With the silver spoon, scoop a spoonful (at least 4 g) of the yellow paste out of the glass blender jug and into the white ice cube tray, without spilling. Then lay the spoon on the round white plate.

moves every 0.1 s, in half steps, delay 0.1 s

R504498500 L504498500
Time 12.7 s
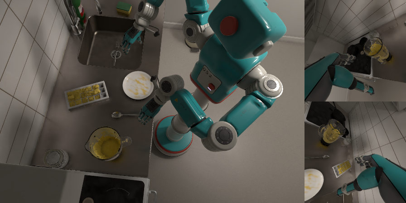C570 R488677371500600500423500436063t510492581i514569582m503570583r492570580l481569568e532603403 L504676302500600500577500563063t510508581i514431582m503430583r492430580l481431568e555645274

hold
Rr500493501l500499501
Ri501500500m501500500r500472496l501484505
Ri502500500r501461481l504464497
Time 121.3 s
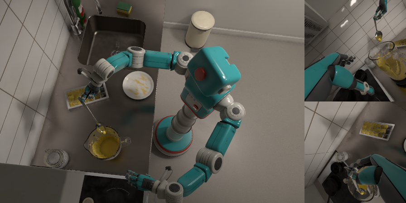C570 R439694320451524416478590539000t509527582i517532582m505534583r494528537l486527534e491697374 L495705250460586533588546488063t510508581i514431582m503430583r492430580l481431568e566702264

R497510578500516500500
R498516575500516500500
R500522575500516500500
R501530572502516499500
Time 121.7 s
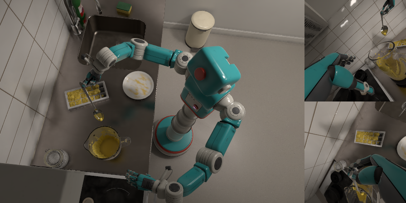C570 R437697339439524424484590541000t510527582i517532582m505534583r494528537l486527534e495700390 L495705250460586533588546488063t510508581i514431582m503430583r492430580l481431568e565702264

R502538570502514499500
R504544569503514501500
R504546567503514501500
R504546567503512501500
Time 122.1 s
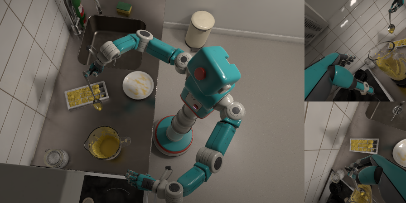C570 R437705355431525432488589544000t510527582i517532582m505534583r494528537l486527534e502701402 L495705250460586533588546488063t510508581i514431582m503430583r492430580l481431568e565702264

R504548567503512501500
R504548567503512501500
R504546567503512501500
R504546567503512501500
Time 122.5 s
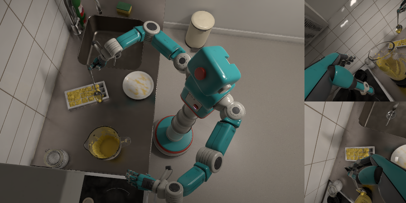C570 R437715367426525438491588547000t510527582i517532582m505534583r494528537l486527534e508698409 L495705250460586533588546488063t510508581i514431582m503430583r492430580l481431568e565702264

R503548565504514500500
R504548563506514500500
R503546554507512502500
R504544545511510502500
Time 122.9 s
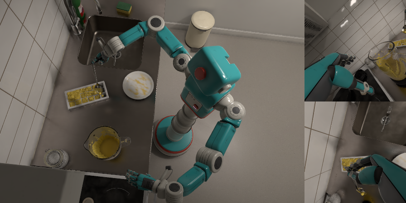C570 R437727383420527447495586551000t510526582i517532582m505534583r494528537l486527534e514695414 L495705250460586533588546488063t510508581i514431582m503430583r492430580l481431568e565702264

R503544537516510503500
R502546535518510504500
R501546532520508503500
R502544527520508503500
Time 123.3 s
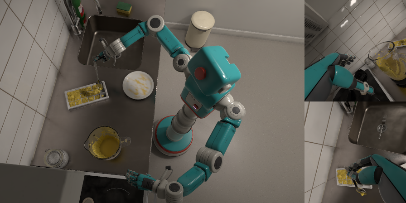C570 R436737392416531456497579561000t510526582i517532582m505534583r494528537l486527534e513696413 L495705250460586533588546488063t510508581i514431582m503430583r492430580l481431568e565702264

R503536520516508503500
R504524516511506502500
hold
R505502502503502501500
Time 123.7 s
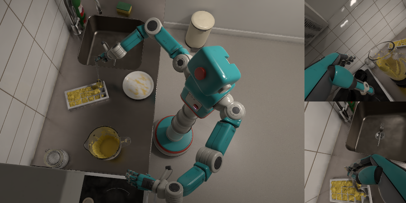C570 R436744396413534463499572569000t510526582i517532582m505534583r494528537l486527534e512697412 L495705250460586533588546488063t510508581i514431582m503430583r492430580l481431568e565702264

hold
hold
hold
hold
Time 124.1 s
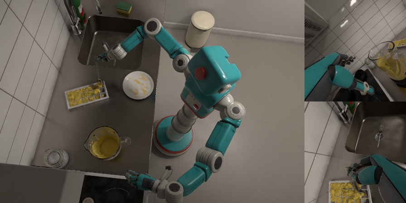C570 R436744396413534464499572569000t510526582i517532582m505534583r494528537l486527534e512697412 L495705250460586533588546488063t510508581i514431582m503430583r492430580l481431568e565702264

R502498499
R501498497
hold
hold
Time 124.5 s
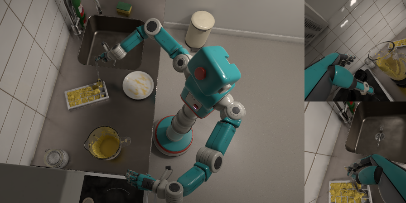C570 R436744396413534464499572569000t510526582i517532582m505534583r494528537l486527534e512698412 L495705250460586533588546488063t510508581i514431582m503430583r492430580l481431568e565702264

hold
hold
Rt508528482i495489494
hold
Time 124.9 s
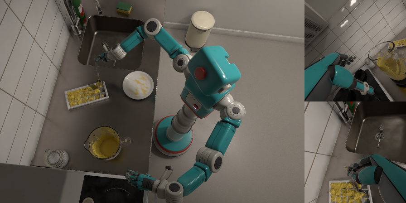C570 R436744396413534464499572569000t510526582i517532582m505534583r494528537l486527534e512698412 L495705250460586533588546488063t510508581i514431582m503430583r492430580l481431568e565702264

R504496499
R506492493509500501500
R510486488520498503500
R509484479529498502500
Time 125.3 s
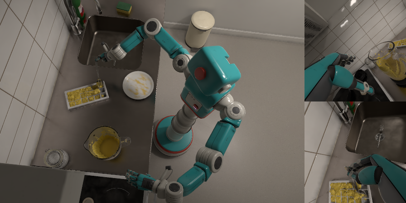C570 R436743395413535466499569573000t510527582i516533582m504534583r494528537l486527534e512698412 L495705250460586533588546488063t510508581i514431582m503430583r492430580l481431568e565702264

R507484474531500503500
R508486469531500503500
R508486469531500503500
R508486469531500503500
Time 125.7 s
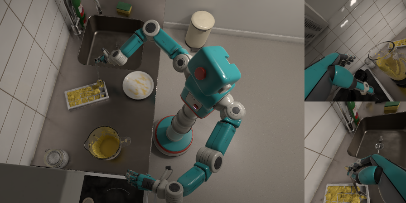C570 R437741390412540473497553585000t511527582i516533582m504534583r494528537l486527534e510700410 L495705250460586533588546488063t510508581i514431582m503430583r492430580l481431568e565702264

R507488467529500504500
R509488467530500506500
R509488467532500505500
R506488466531500503500m498486490
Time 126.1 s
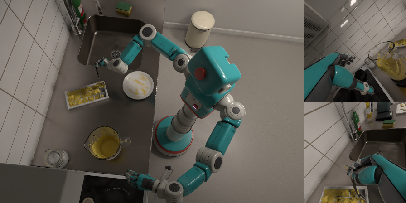C570 R438738383411543483496529596000t511527582i517533583m504533582r494528537l486527534e505705405 L495705250460586533588546488063t510508581i514431582m503430583r492430580l481431568e565702264

R506490466531500503500
R509494467529500502500e473510463
R508494469524500502500e474492465
R507490474523500504500e476488464
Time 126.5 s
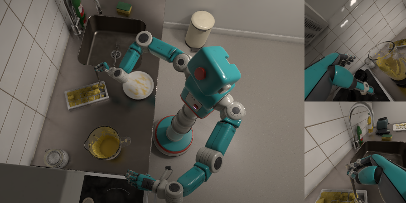C570 R439737377411544492496510599000t512527582i517534583m504533582r494528537l486527534e501708400 L495705250460586533588546488063t510508581i514431582m503430583r492430580l481431568e565702264

R506492476523500504500e478492463
R505496479520500501500t505527482i495486493m498487491e481494466
R506496487511500500500
hold
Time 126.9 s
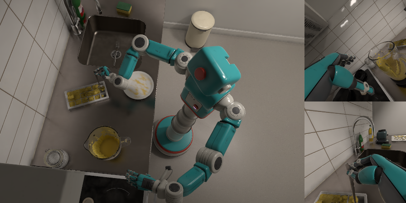C570 R439736371410543499496492600000t513527582i516535583m504532582r494528537l486527534e497705394 L495705250460586533588546488063t510508581i514431582m503430583r492430580l481431568e565702264

Rt503526483i496484492m498488492
hold
Rt501526483m498490493
hold
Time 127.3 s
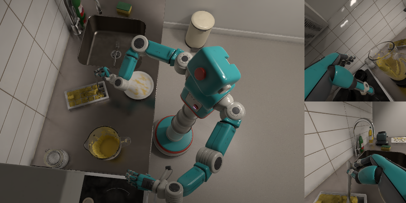C570 R439736371410543500496492600000t514528581i515536584m504531581r494528537l486527534e497705394 L495705250460586533588546488063t510508581i514431582m503430583r492430580l481431568e565702264

Rt500525484m498491494
hold
Rt499525484i497483492m498492495
hold
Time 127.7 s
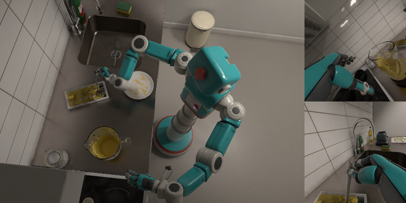C570 R439736371410543500496492600000t514529581i515536584m505531581r494528537l486527534e497705394 L495705250460586533588546488063t510508581i514431582m503430583r492430580l481431568e565702264

hold
hold
Rt498525484m498492495
hold
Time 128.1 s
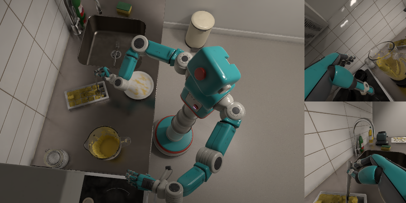C570 R439736371410543500496492600000t514529581i515536584m505532582r494528537l486527534e497705394 L495705250460586533588546488063t510508581i514431582m503430583r492430580l481431568e565702264

hold
Rt498524484m498490494
hold
hold
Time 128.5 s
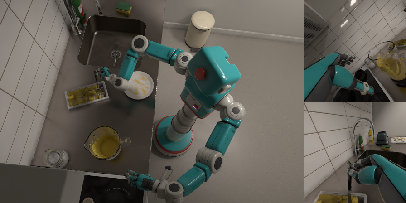C570 R439736371410543500496492600000t512529581i515536584m505533583r494528537l486527534e497705394 L495705250460586533588546488063t510508581i514431582m503430583r492430580l481431568e565702264

hold
Rt498524485i496484492
hold
hold
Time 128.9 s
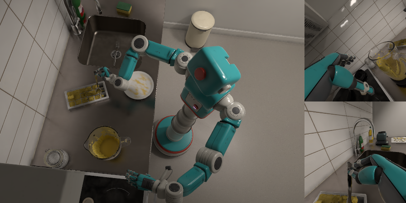C570 R439736371410543500496492600000t512529581i516536584m505533583r494528537l486527534e497705394 L495705250460586533588546488063t510508581i514431582m503430583r492430580l481431568e565702264

hold
Ri496486493m497486491
Rt504516491i498494497l500500499
Rt509510495i499497498m497487492
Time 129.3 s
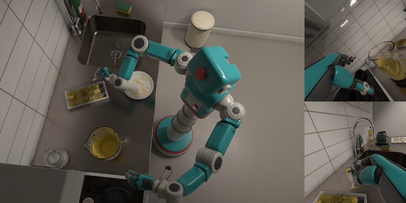C570 R439736371410543500496492600000t502539575i513523578m505534583r494528537l486527534e497705394 L495705250460586533588546488063t510508581i514431582m503430583r492430580l481431568e565702264

Rt510510495i500499499
Rt510511494i499498499m497487492
Rt510511494
hold
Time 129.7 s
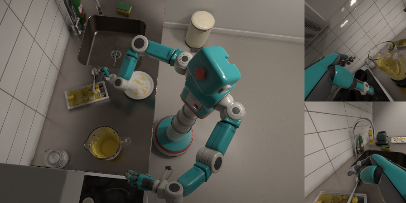C570 R439736371410543500496492600000t502539576i513523577m505534583r494528537l486527533e497705394 L495705250460586533588546488063t510508581i514431582m503430583r492430580l481431568e565702264

Rm497486492
Rt510508496i501501501m497488493r499501499
Rt508498501i502505503m498493497l500501499
Rt508493504i502507504m499496499l500501500
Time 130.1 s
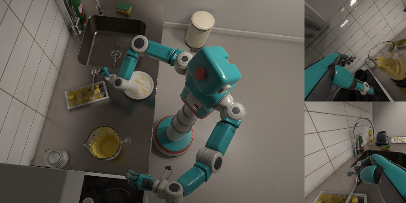C570 R439736371410543500496492600000t502539576i513523578m505534583r493528537l486527533e497705394 L495705250460586533588546488063t510508581i514431582m503430583r492430580l481431568e565702264

Rt508494503r500500501l500500501
Rt508495502m500496499r500499502l500499502
Rr500499503l501499502
R504502499497500499500m499497499l501499502
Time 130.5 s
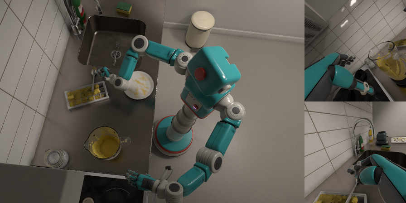C570 R439736371410543500496492600000t502534577i515530582m505533584r493528538l485527534e497705394 L495705250460586533588546488063t510508581i514431582m503430583r492430580l481431568e565702264

R505514496490498495500
R507530489479496489500
R510546481463496482500
R516560473448500475500t508498501m500498500
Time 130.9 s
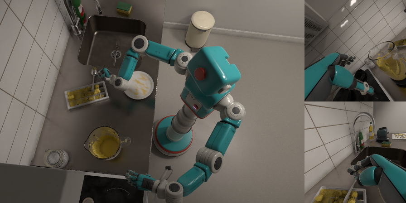C570 R440741369413548493494504600000t502533577i515530582m505532584r493528539l486527536e497706394 L495705250460586533588546488063t510508581i514431582m503430583r492430580l481431568e565702264

R525572465435504469500
R538578452420510463500
R548576440407520458500e499506496
R554566427397534453500e497506492
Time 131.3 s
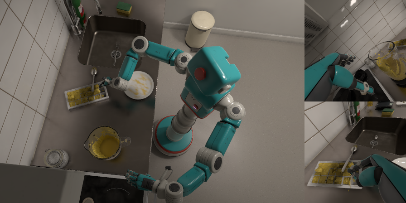C570 R445757359424557468506554584000t507531578i515530582m506534586r493528540l486527536e498708394 L495705250460586533588546488063t510508581i514431582m503430583r492430580l481431568e565702264

R559548416387548448500e498508494
R555526411381562444500
R542500412380578440500m499496498
R522478421378592436500
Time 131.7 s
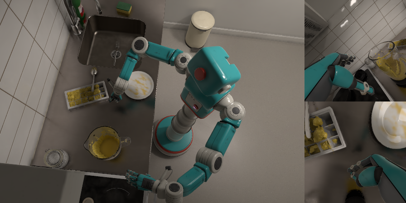C570 R455766343429551451548585520000t507531578i515530582m506534586r493528540l486527536e498709395 L495705250460586533588546488063t510508581i514431582m503430583r492430580l481431568e565702264

R500462436379600434500
R475452460383608432500
R453452490390612432500
R439460519396614438500t502501501m499496498
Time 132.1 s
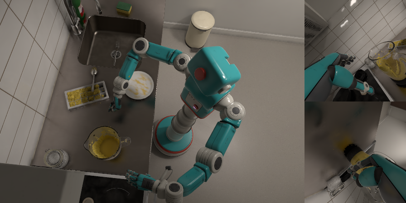C570 R453758330420550468545516412000t507530578i515530582m506534586r493528540l486527536e499712396 L495705250460586533588546488063t510508581i514431582m503430583r492430580l481431568e565702264

R434472546404614444500
R438486570414612451500
R450502585423606460500t503502500m499496497
R465512590434598467500
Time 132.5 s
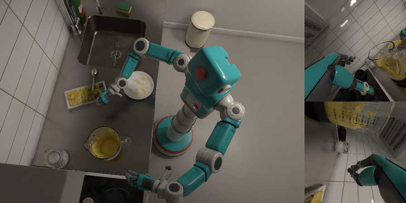C570 R441754340426566491470455416000t507531579i515530582m506534586r493528540l486527536e500713397 L495705250460586533588546488063t510508581i514431582m503430583r492430580l481431568e565702264

R479518587447588473500
R492522577460576479500
R501520566471562485500
R506514551479546489500
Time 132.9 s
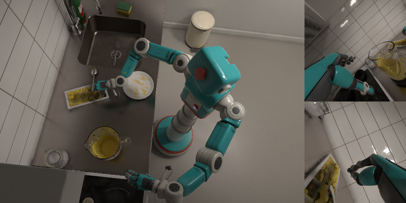C570 R435759359440580505421443476000t507532579i515530582m506535585r493528540l486527536e501715398 L495705250460586533588546488063t510508581i514431582m503430583r492430580l481431568e565702264

R508510533487530494500
R506504515495516498500
hold
R504496499500500500500
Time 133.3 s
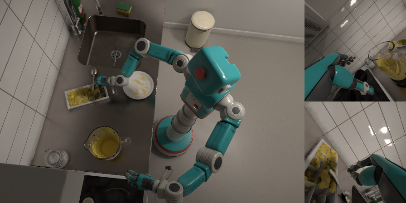C570 R436762367447584511416446503000t507532579i515530582m506535585r493528540l486527536e501715398 L495705250460586533588546488063t510508581i514431582m503430583r492430580l481431568e565702264

hold
hold
R496510501t502499500i500501500m499496498r500500501l500500501
R488524502t502493501i501507501m499501499r500499502
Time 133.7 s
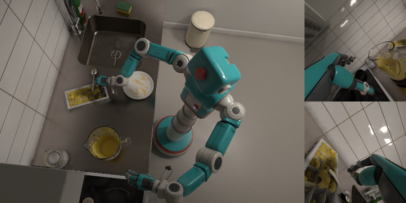C570 R436762366447584511416446503000t507532579i515530582m506535585r493528540l486527536e501716397 L495705250460586533588546488063t510508581i514431582m503430583r492430580l481431568e565702264

R484530504t502487502i502513502m499509500r500499503
R484528504t502486502i502515501m499511500l500500501
R484526504i501512499m500509499
R488522502i500507499m499504499r500500501l500500501
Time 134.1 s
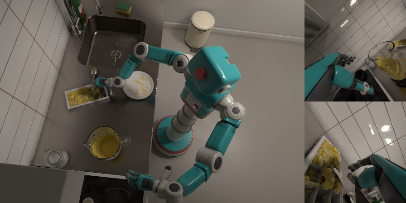C570 R432768367447584511416446503014t509519580i516541584m505543585r493527542l486527537e500720393 L495705250460586533588546488063t510508581i514431582m503430583r492430580l481431568e565702264

R496512501t500498501i499503499l500500501
hold
hold
Rt501500501m500500499
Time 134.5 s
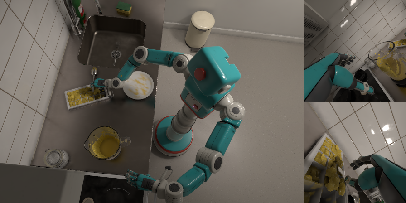C570 R430771367447584510416446503020t509516581i515546583m505546584r493527543l485527538e500722391 L495705250460586533588546488063t510508581i514431582m503430583r492430580l481431568e565702264

R503498501m500498499l501499501
R495506504503498490500t501506499i500497500m500495498
R489512506504498482500t500502500i500498500m500499499
R487514505503498480500t501509498i500496499m499496498
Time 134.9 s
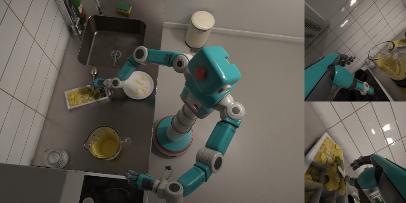C570 R429772368451586511413450502015t510518582i515544583m504543582r493527543l486526539e499722390 L495705250460586533588546488063t510508581i514431582m503430583r492430580l481431568e565702264

R489512504504496482500t500499501i500500501m500502501
R492510503i500501501m500502501
R497510503500500496500
R499512503t500498500
